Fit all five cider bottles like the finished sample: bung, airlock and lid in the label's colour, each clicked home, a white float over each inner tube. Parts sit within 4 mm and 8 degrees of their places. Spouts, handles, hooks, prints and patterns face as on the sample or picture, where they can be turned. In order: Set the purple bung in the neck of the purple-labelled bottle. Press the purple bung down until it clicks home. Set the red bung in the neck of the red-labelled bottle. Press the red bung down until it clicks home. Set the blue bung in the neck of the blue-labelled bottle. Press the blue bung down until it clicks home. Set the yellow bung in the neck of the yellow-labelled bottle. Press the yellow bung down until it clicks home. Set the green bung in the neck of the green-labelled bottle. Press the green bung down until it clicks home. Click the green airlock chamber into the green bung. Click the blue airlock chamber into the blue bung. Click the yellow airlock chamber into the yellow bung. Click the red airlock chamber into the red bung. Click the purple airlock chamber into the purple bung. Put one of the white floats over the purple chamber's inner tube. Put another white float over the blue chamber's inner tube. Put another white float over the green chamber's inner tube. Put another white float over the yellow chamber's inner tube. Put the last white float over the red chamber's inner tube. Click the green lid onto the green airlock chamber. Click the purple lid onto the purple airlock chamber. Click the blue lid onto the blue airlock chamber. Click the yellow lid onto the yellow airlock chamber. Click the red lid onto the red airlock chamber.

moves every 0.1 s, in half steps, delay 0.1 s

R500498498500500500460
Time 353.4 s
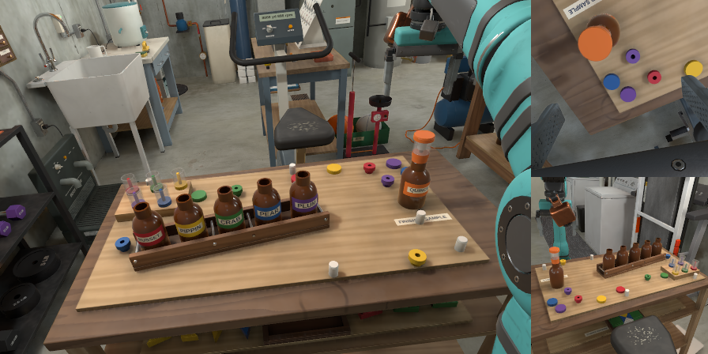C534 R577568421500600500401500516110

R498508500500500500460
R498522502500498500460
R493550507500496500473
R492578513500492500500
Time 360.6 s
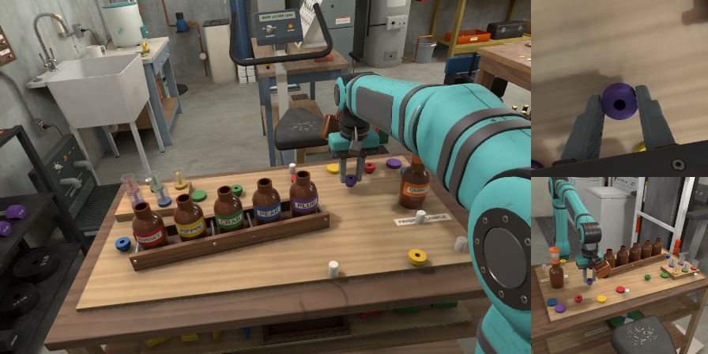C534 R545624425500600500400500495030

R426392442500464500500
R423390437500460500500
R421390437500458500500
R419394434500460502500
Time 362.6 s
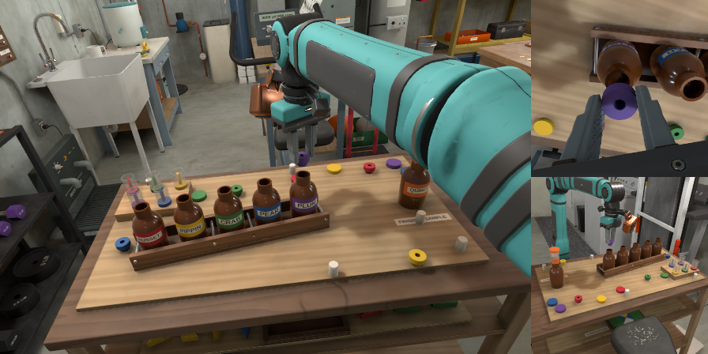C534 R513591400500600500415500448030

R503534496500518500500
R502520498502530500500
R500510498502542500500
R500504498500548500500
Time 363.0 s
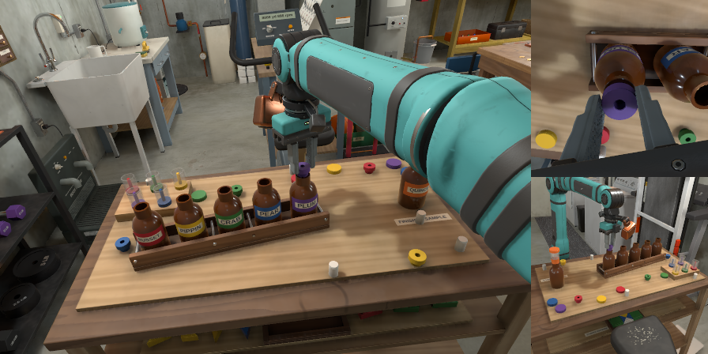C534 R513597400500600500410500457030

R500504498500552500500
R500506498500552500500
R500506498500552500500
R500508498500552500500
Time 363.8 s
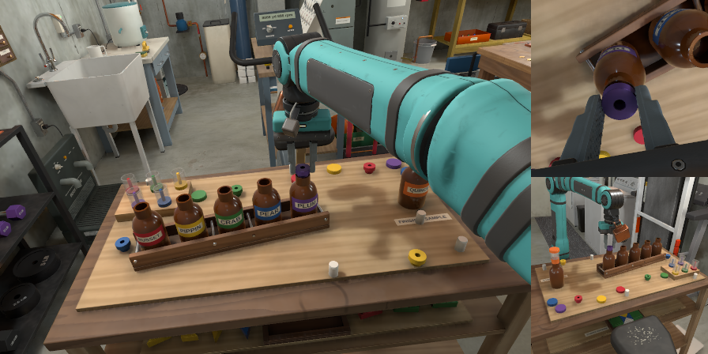C534 R513598400500600500401500512030

hold
hold
hold
hold
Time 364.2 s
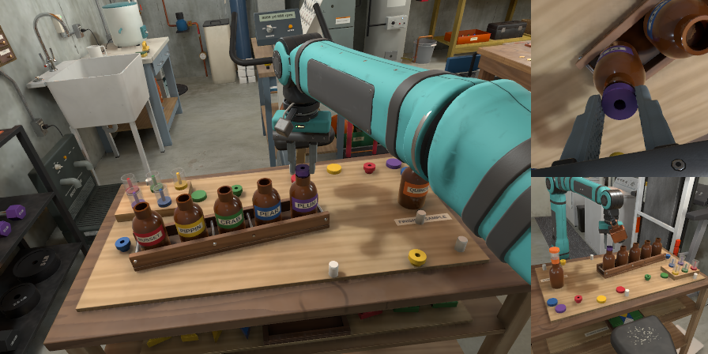C534 R513598400499600500403499525030

R502504498
R503498496498500498510
R503496496
hold
hold
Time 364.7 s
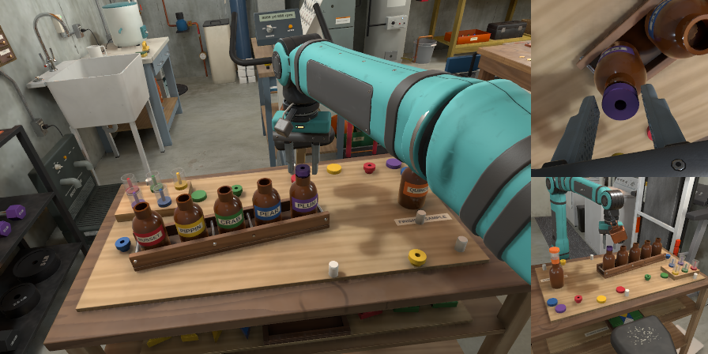C534 R513599400500600499403500525040

R500492498
R500482498
R500472498
R500472498
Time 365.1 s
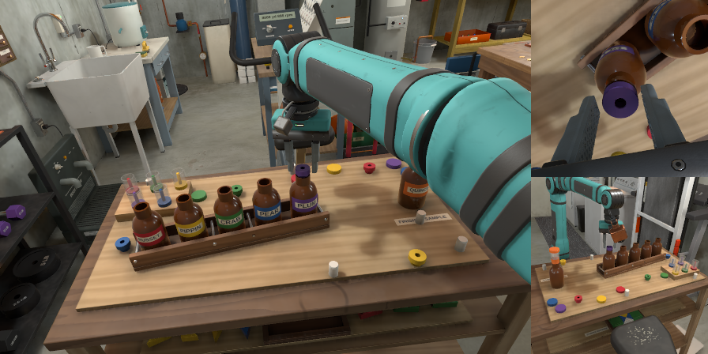C534 R513597400500600500403501525040

hold
hold
hold
R502498498502500500473
hold
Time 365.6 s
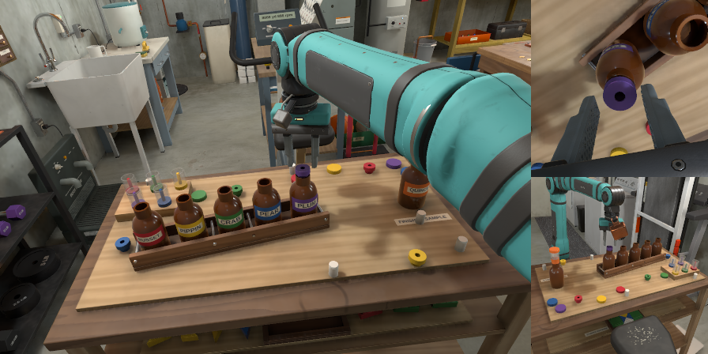C534 R513594400500600500403501525040

hold
hold
R500498498
R500506498
R500518498
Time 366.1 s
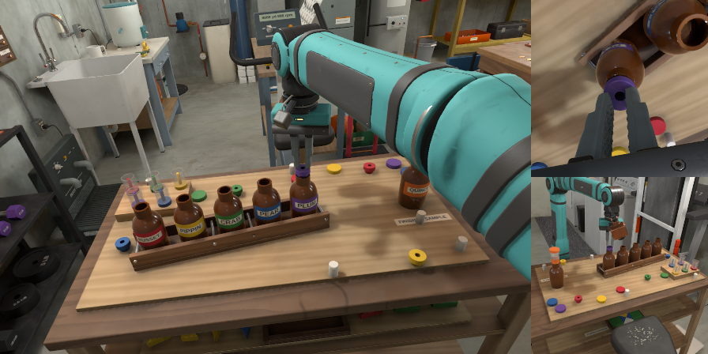C534 R513595400500600500403500525013

R501530496
R501536496
R503540496
R502546498
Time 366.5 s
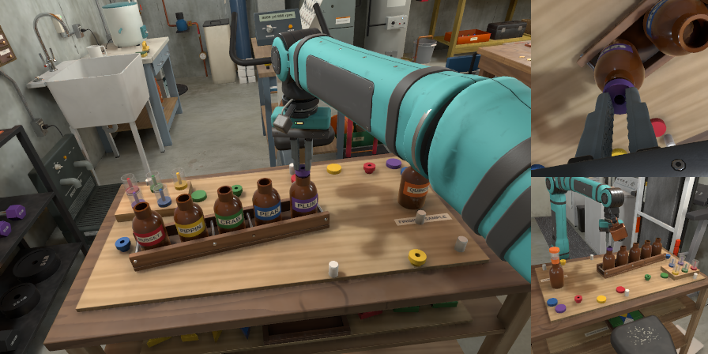C534 R513596400500600501403500525014

R502542498
R500540498496500499500
hold
hold
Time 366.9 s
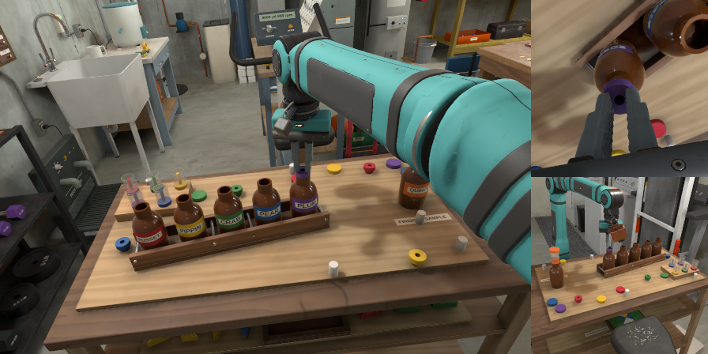C534 R513598400500600501403500525014

R501524496
R501506496
R501490496
R504474499
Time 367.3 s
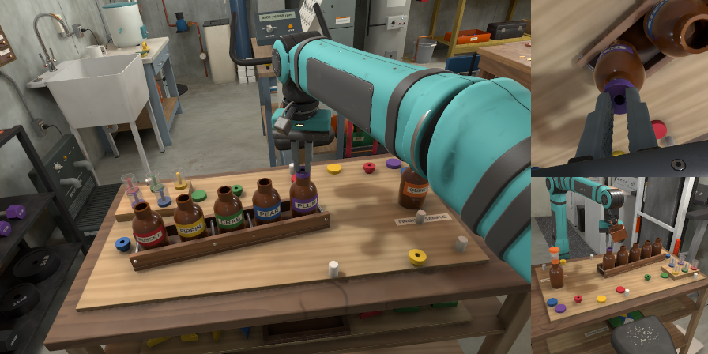C534 R513598400500600500403500525014

R513464508
R529460521500498500500
R552478543500496500500
R571500560500492500536
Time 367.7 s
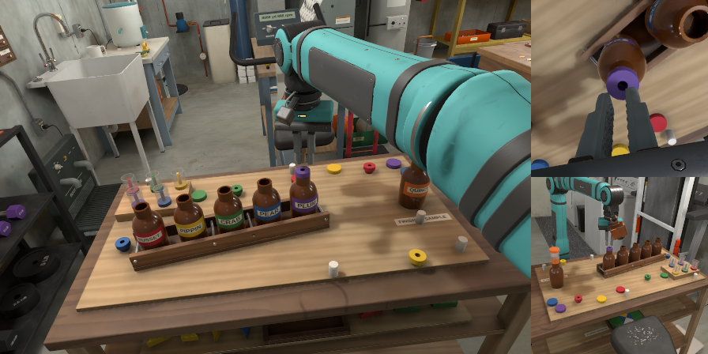C534 R515593402500600500403500524013

R587520575500490500500
R594532580500488500500
R598540585500488500500
R598544585502488500500
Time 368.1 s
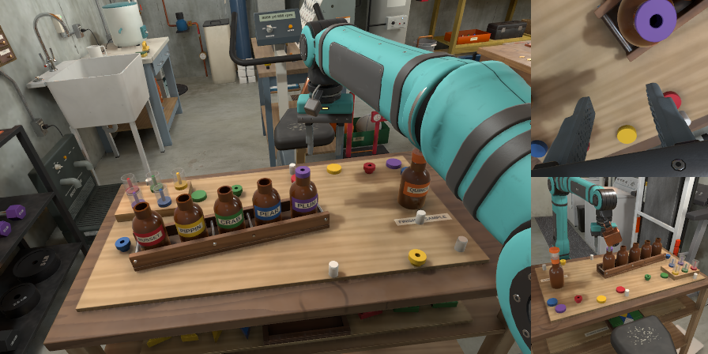C534 R528596414500600499402500519049

R596548582502486500500
R596552580502486498500
R594554580500486498500
R592556580500488498500
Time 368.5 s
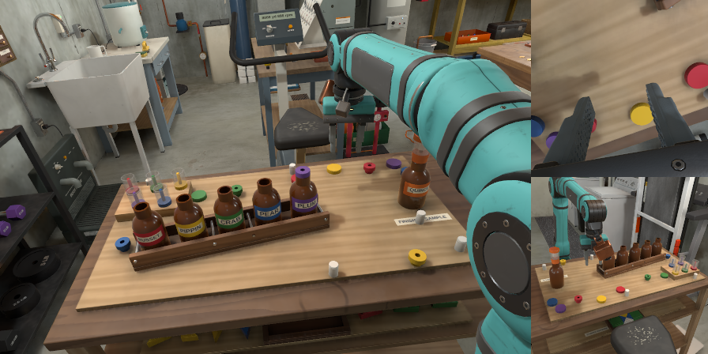C534 R544604427500600500401500511049

R591560579500488500500
R585562575500488500500
R573562562
R559558550502492498500
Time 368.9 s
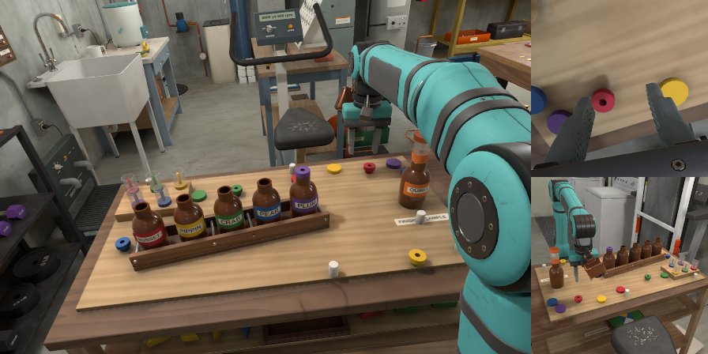C534 R558614440500600499400500505049

R540550531
R523538518
R511522508
hold
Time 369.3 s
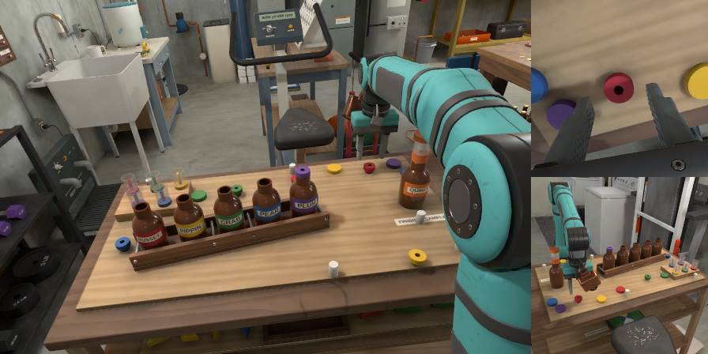C534 R564622446500600500400500502049

hold
R500498498
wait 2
R500510498
R500522498
R500534498
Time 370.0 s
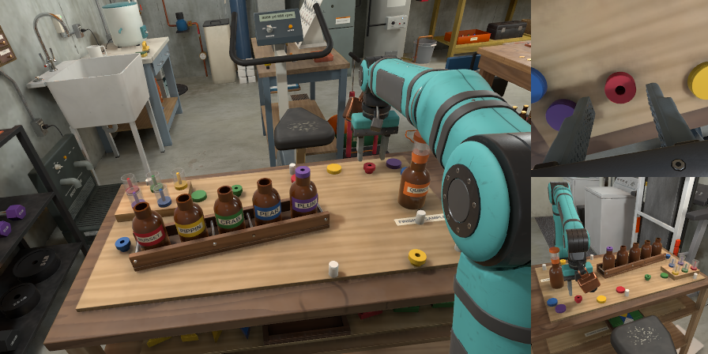C534 R564623446500600500400500502049

R500536498
R500528498
R500518498
R500508498
